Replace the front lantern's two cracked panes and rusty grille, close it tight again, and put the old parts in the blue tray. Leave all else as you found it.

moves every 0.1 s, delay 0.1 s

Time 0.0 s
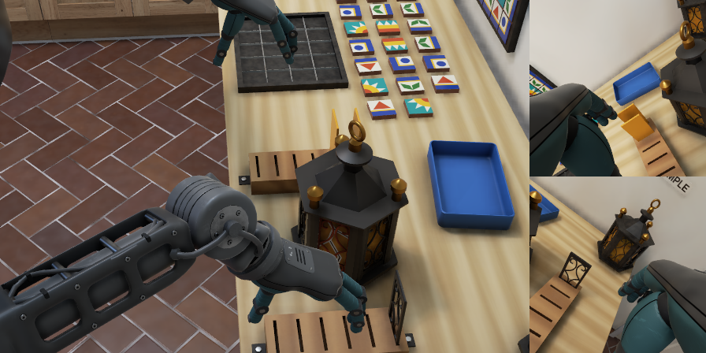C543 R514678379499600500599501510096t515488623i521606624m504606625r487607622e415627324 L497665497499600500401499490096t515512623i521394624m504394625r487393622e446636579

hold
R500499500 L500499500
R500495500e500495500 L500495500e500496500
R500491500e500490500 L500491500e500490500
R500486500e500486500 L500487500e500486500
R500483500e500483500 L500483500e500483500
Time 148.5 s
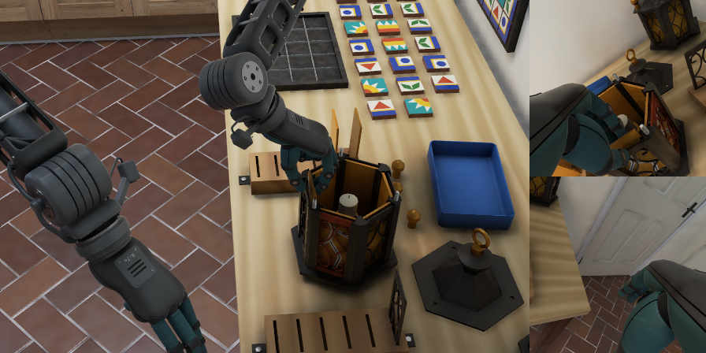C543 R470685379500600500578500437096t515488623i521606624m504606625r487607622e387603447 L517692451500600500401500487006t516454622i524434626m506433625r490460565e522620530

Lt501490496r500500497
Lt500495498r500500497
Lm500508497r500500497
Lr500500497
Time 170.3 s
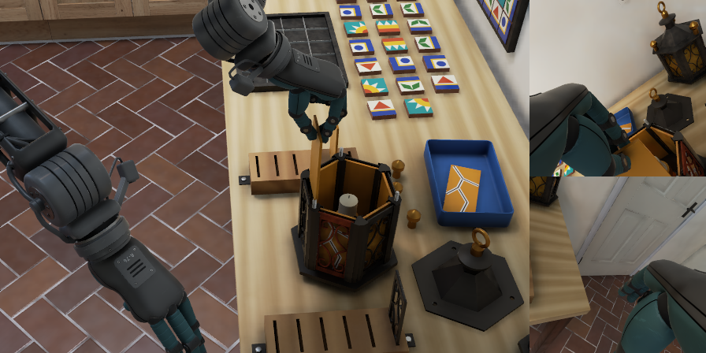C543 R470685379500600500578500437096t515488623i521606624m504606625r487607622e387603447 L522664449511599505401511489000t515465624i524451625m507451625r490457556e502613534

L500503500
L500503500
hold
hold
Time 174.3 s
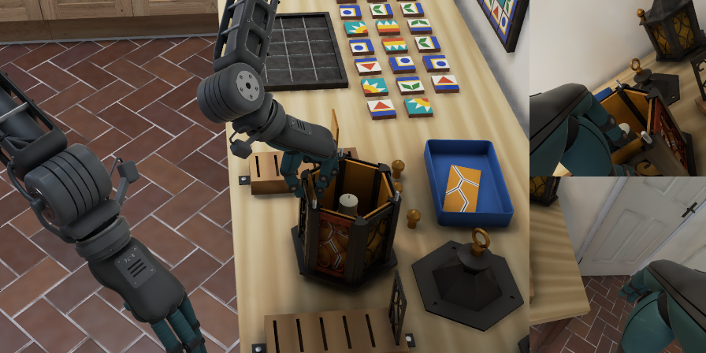C543 R470685379500600500578500437096t515488623i521606624m504606625r487607622e387603447 L521695452512599499401511488012t514477624i524449626m506449626r490457556e506616532

L499508500
L499506500
hold
Lm500501500
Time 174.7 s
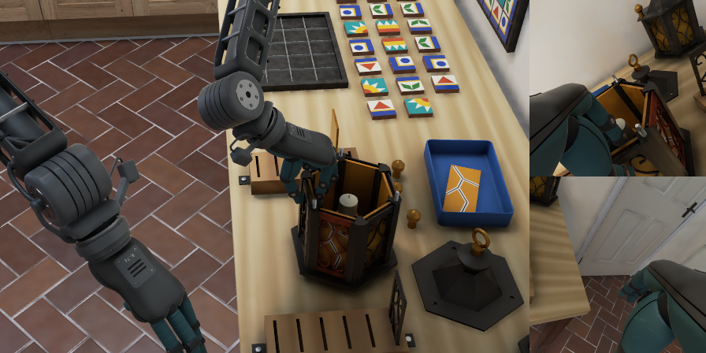C543 R470685379500600500578500437096t515488623i521606624m504606625r487607622e387603447 L521699452512599499401511488012t514477624i525449626m506449626r490457556e506616530

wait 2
Li500501500
L500500500i500501500m500500499
L501500500t500502500i500498500m500498500
L501500500t500505500i500495501m500495500
L501497500t500507500i500487500m500486500r500501502
L501493500t501502500i500482500m500485500r500502506
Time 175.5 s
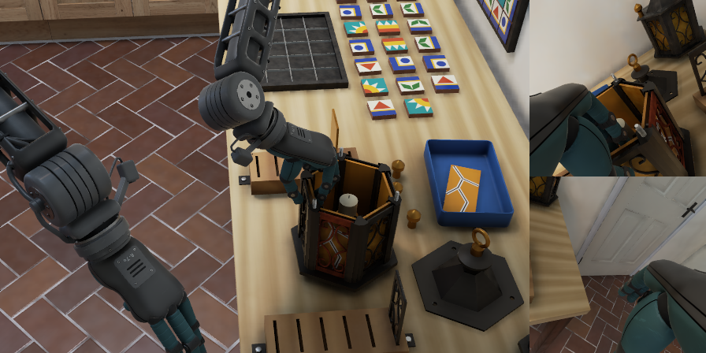C543 R470685379500600500578500437096t515488623i521606624m504606625r487607622e387603447 L521698451511599499401511488019t514480624i525446626m506446626r490457556e506616531

L501488500t501496501i499488499r500503507
L500484500t501492501m500496500r500502506
L500486500t500493500r500501504
L500491500r500500503
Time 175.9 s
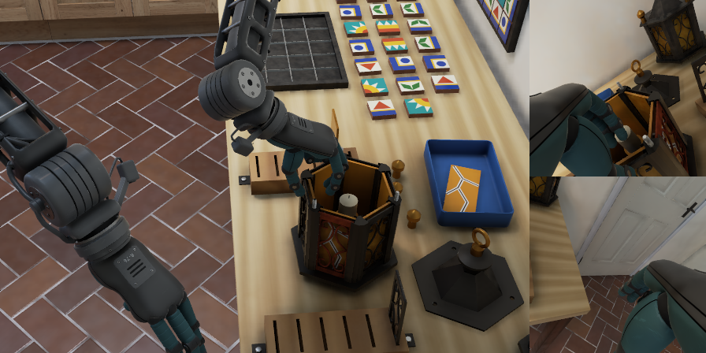C543 R470685379500600500578500437096t515488623i521606624m504606625r487607622e387603447 L521693451511599498401511488029t515477625i524432625m506433626r490460564e506615532

L501495500
hold
hold
hold
L500500500500505500500t500499500i500501500m500502500
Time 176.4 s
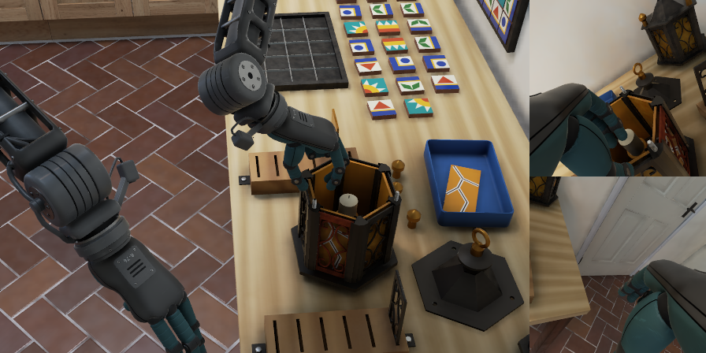C543 R470685379500600500578500437096t515488623i521606624m504606625r487607622e387603447 L522691451511599499401511488026t515474624i524432625m506433626r490460566e505615533

L500499500500510500500t501493498i500504499m500504498r500500499e513500509
L500498501500513500500t500498500i500502500m500502500r499500500
L500498500500515500500t501493499i500504499m500504499r500500499
L500498500500517501500t500501500i500500501m500500501r500500501
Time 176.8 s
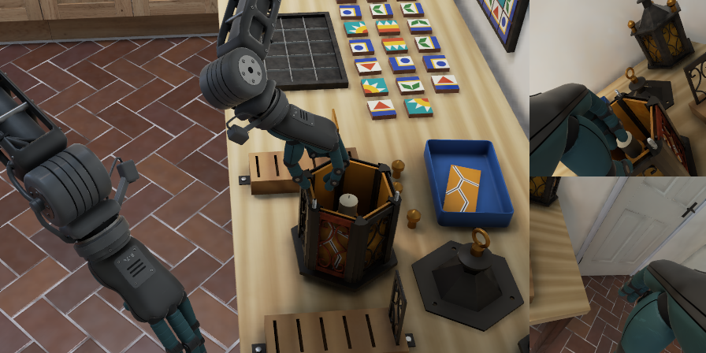C543 R470685379500600500578500437096t515488623i521606624m504606625r487607622e387603447 L522691451511599497401511500019t515470623i524435625m506436625r490460565e510615536

L501498499500519501500t500494498i499504499m500504498r500500499
L501498499500520500500t499500500i499500500m500501500r500500501
L501498499500519500500t499503501i500499500m500498500
L501498499500519501500i501498501m500497501
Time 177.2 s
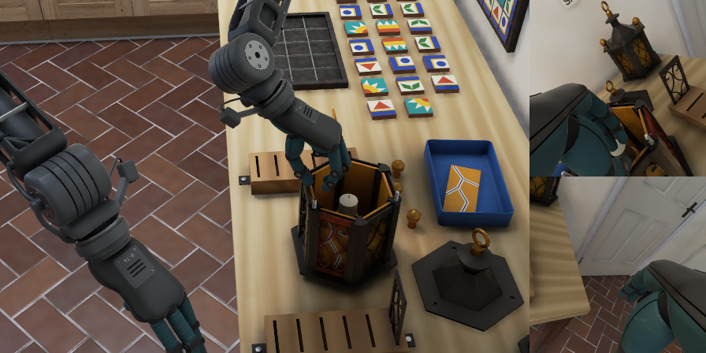C543 R470685379500600500578500437096t515488623i521606624m504606625r487607622e387603447 L522690451509599494406511531014t515467623i523437625m506438624r490460566e521613544

L501498499500519501500
L501497499500519500500
L501498499500519500500
L502498498500520500500e531495506
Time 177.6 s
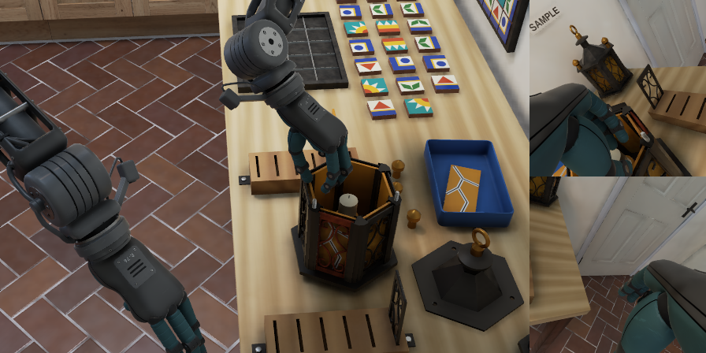C543 R470685379500600500578500437096t515488623i521606624m504606625r487607622e387603447 L522689451507599493416510554020t515471624i524435626m506436625r490460566e529611548

L502498499500520501500
L502498499500519501500
L501498498500519500500
L501499498500519500500
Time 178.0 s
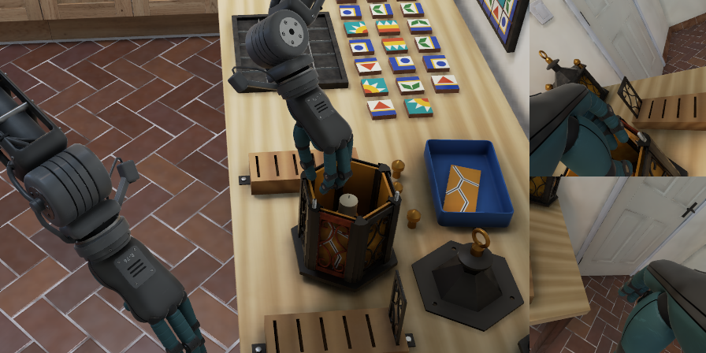C543 R470685379500600500578500437096t515488623i521606624m504606625r487607622e387603447 L522688450504600491438509578020t515471624i524436626m506436625r490460566e544608550

L502499498501519500500
L501499498501519500500
L501498497500519500500
L501498498500519501500
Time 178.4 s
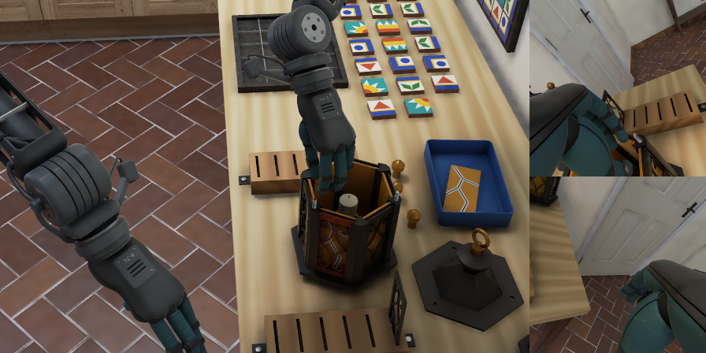C543 R470685379500600500578500437096t515488623i521606624m504606625r487607622e387603447 L523688449502600491460509591020t515471624i524436626m506436625r490460566e553606550

L502499498500519501500
L502499498501520500500
L502499498501520500500
L502499497500519500500
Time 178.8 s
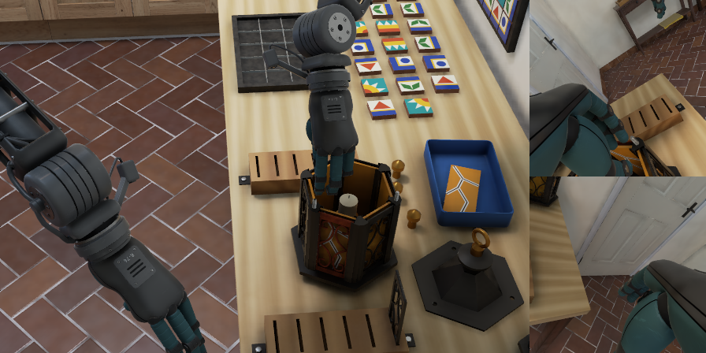C543 R470685379500600500578500437096t515488623i521606624m504606625r487607622e387603447 L523687449499600492488508599020t515471624i524436626m506436625r490460566e564602547

L501499497500518500500
L500499498501516500500e526491483
L500499498500515500500e531489475
L500499498500514500500e537485466
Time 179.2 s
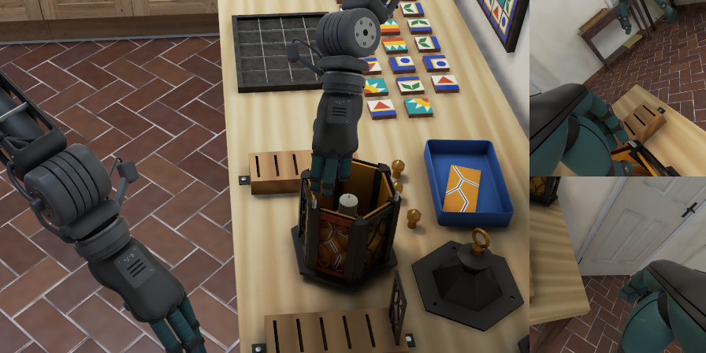C543 R470685379500600500578500437096t515488623i521606624m504606625r487607622e387603447 L524686448497600493515507599020t515471624i524436626m506436625r490460566e575599541

L501499498501513500500e538482460
L502499498501513500500e534480458
L501500498501514500500e530479456
L501500498501517500500e527477452
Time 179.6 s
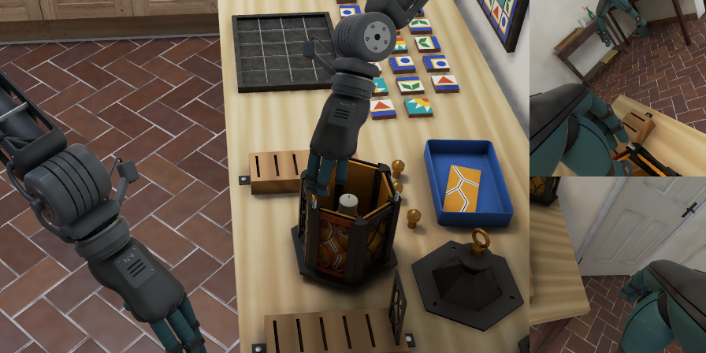C543 R470685379500600500578500437096t515488623i521606624m504606625r487607622e387603447 L524686447496600494537507593020t515471624i524436626m506436625r490460566e594589520

L501499498500519500500e523475450
L502499498501520500500e518475451
L502499498501520500500
L502499497501519500500e508477454
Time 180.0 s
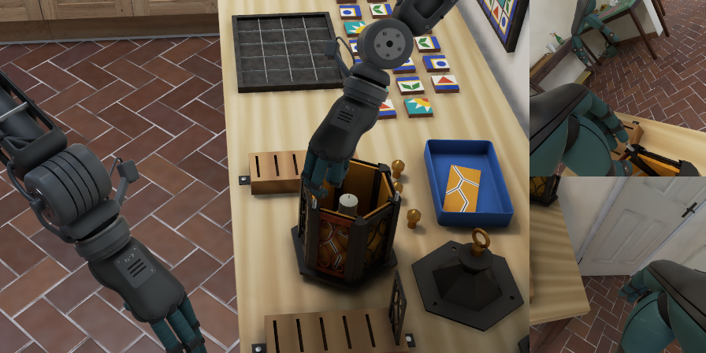C543 R470685379500600500578500437096t515488623i521606624m504606625r487607622e387603447 L525686446495600496561507579020t515471624i524436626m506436625r490460566e601579501

L501499498501519499500e504477452
L502499497500519499500e500479455
L501499498501519500500
L501500498501520500500
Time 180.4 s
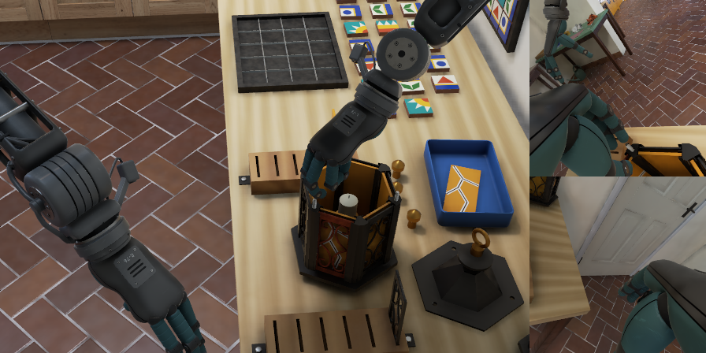C543 R470685379500600500578500437096t515488623i521606624m504606625r487607622e387603447 L525685445494600497579506561020t515471624i524436626m506436625r490460566e603572486

L500499497500520499500
L500499498500519499500
L501499497500519500500e495494483
L501500497501519500500e496500491
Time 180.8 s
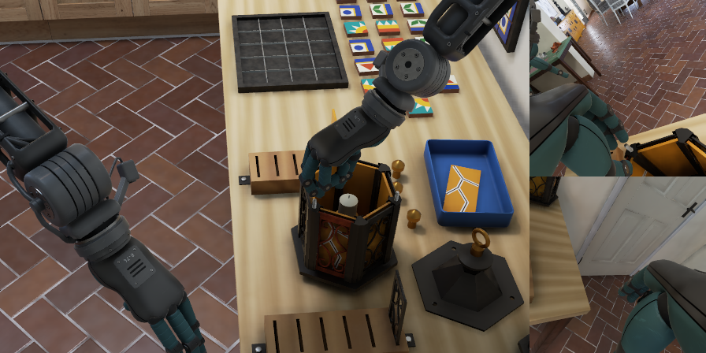C543 R470685379500600500578500437096t515488623i521606624m504606625r487607622e387603447 L526685444495600499593505536020t515471624i524436626m506436625r490460566e600567474

L501500498501519499500
L501499498500519499500e497505498
L500499497500519500500e499508504
L501500499500519499500e498512505
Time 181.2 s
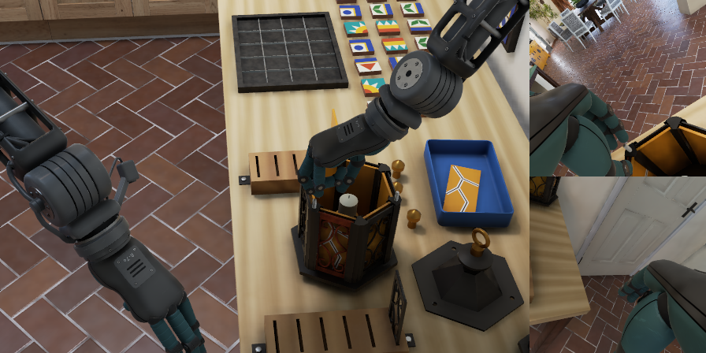C543 R470685379500600500578500437096t515488623i521606624m504606625r487607622e387603447 L526685443495600501600505507020t515471624i524436626m506436625r490460566e599567471

L501500498500519499500e497512503
L501499498500519500500e496513503
L501499497500519500500e495514502
L501500497500519499500e494513501
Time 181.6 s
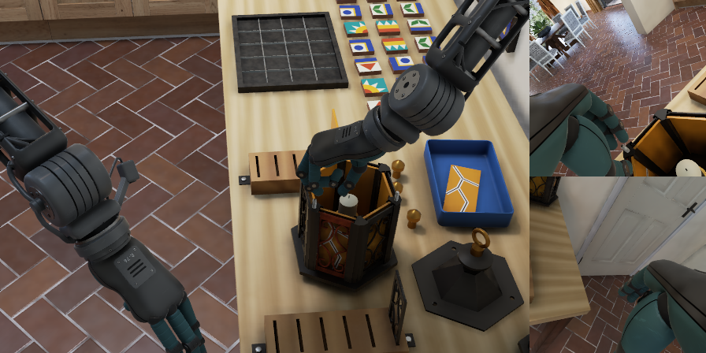C543 R470685379500600500578500437096t515488623i521606624m504606625r487607622e387603447 L527685443496600502597504475020t515471624i524436626m506436625r490460566e597574473

L501500497500519499500
L500500498500520500500
L501500498499520500500
L501500498499519499500
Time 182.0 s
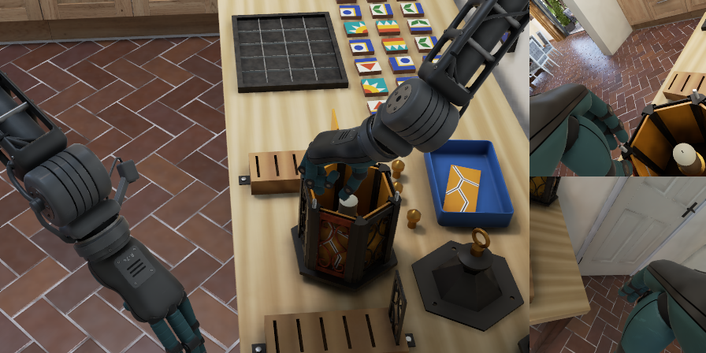C543 R470685379500600500578500437096t515488623i521606624m504606625r487607622e387603447 L527685442497600503587504451020t515471624i524436626m506436625r490460566e594577470

L501499498500519499500
L500499497500519500500e490506489
L501500497500519500500
L501501499500519499500
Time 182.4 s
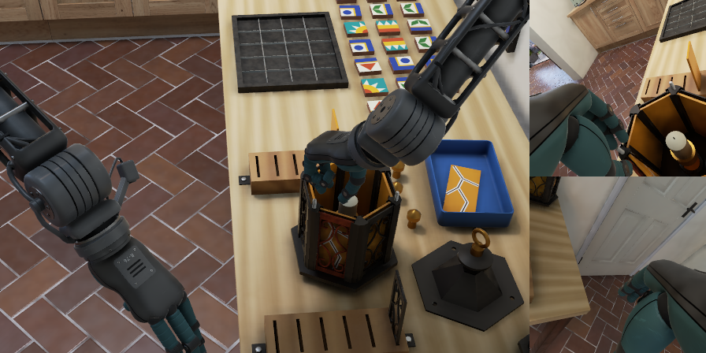C543 R470685379500600500578500437096t515488623i521606624m504606625r487607622e387603447 L528684441498600502569503428020t515471624i524436626m506436625r490460566e591578464

L501501497499519499500
L501500498500519500500e490504490
L501500499500519500500e491510497
L501501499499519499500e491514501
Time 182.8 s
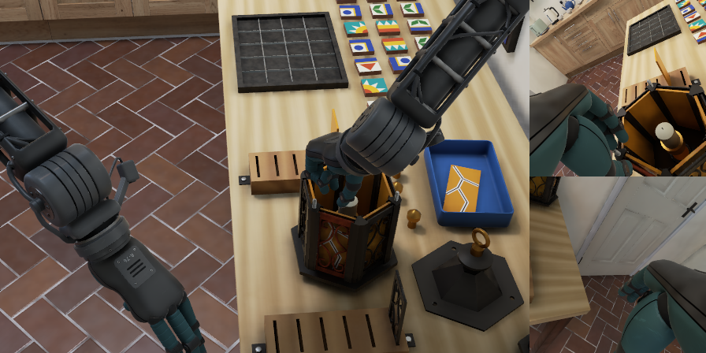C543 R470685379500600500578500437096t515488623i521606624m504606625r487607622e387603447 L529685440499600502543503410020t515471624i524436626m506436625r490460566e585580459

L501501498499519499500e491515503
L500501498500519500500e491516503
L500502498500519500500e491516504
L501502498499519500500e491515504
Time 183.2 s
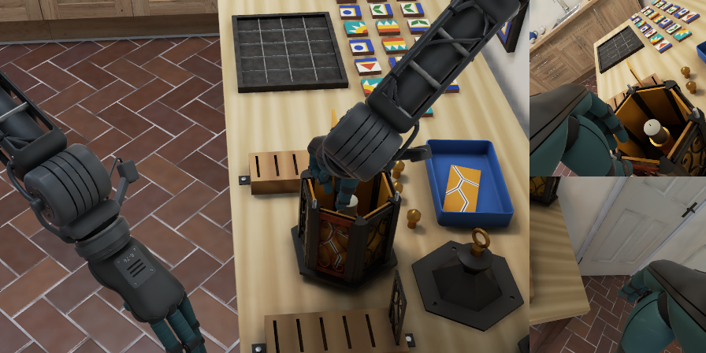C543 R470685379500600500578500437096t515488623i521606624m504606625r487607622e387603447 L529685439500600502519502402020t515471624i524436626m506436625r490460566e582585460

L501502499499519499500
L501502499500519499500
L500502499500519500500e492501492
L500502500499518500500e494505498
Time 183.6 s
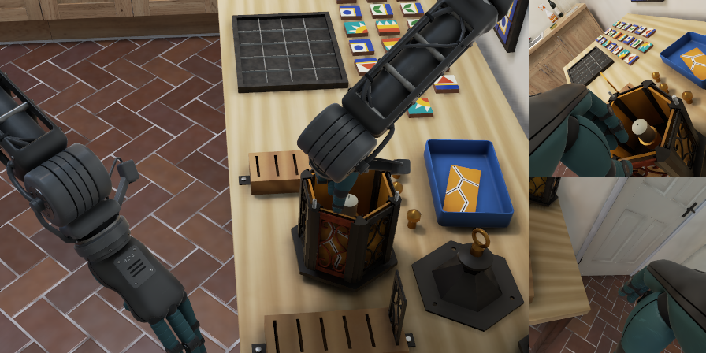C543 R470685379500600500578500437096t515488623i521606624m504606625r487607622e387603447 L529686438501600501490501401020t515471624i524436626m506436625r490460566e579588459

L500502501499516500500e495507501
L500502500500514500500
L500501499500510500500
L500500500500505500500
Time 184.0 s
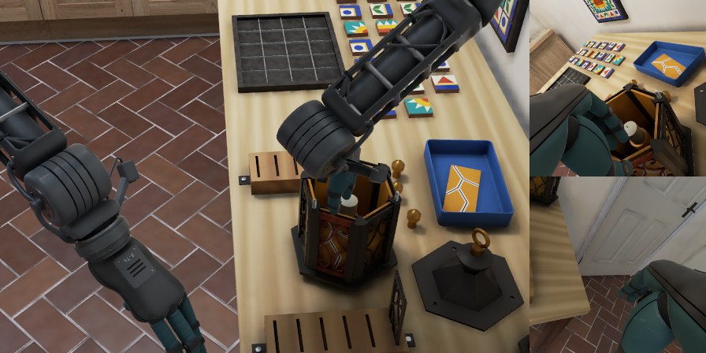C543 R470685379500600500578500437096t515488623i521606624m504606625r487607622e387603447 L529687438500600500466500406020t515471624i524436626m506436625r490460566e576590458

L500500500
hold
hold
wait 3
L500505501
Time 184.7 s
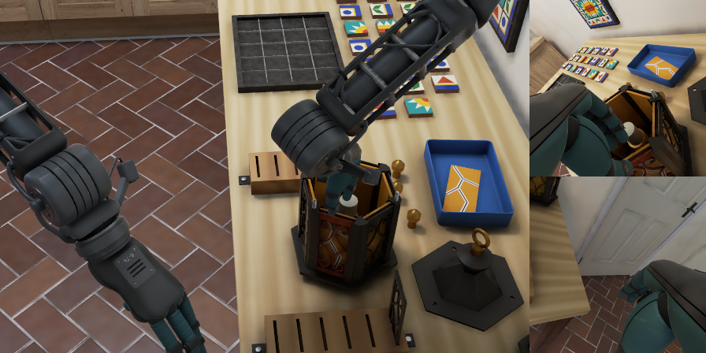C543 R470685379500600500578500437096t515488623i521606624m504606625r487607622e387603447 L529687438500600500462500408020t515471624i524436626m506436625r490460566e576590458

L501510502
L501515502
L501518502
L500519502
